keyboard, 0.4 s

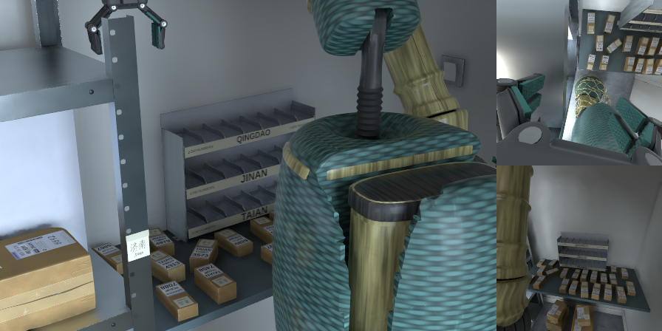R -243 260 1349, 0 100 0, 92 0 40, 112. Base. Camera 910, 0 35 94, 100 1 0

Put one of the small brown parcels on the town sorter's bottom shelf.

> d18 w26 x43
